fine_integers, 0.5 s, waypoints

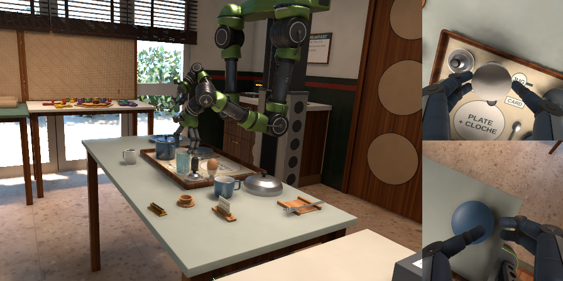R 243 -507 207, 22 -37 -90, -86 -51 0, 20, tips 0 -19 129, 12 18 130, -12 18 130. L 491 118 114, 16 5 -99, 26 -96 0, 66, tips 0 41 146, 12 -42 147, -12 -42 147. Base. Camera 1058 1276 448, -50 -84 -23, -86 50 5
24315,-50738,20698,24918,-14215,5657,2031,0,-1934,12948,1152,1808,13036,-1151,1807,13034,49067,11848,11399,-30782,-4116,-2520,6622,0,4114,14558,1151,-4197,14658,-1151,-4239,14666,0,0,0

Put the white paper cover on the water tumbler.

24284,-50812,20673,25004,-14119,5652,2030,0,-1870,12935,1151,1864,13032,-1151,1863,13029,49573,11967,10379,-31070,-4147,-280,6512,0,3982,14552,1152,-4039,14653,-1151,-4153,14663,-30,-46,-1
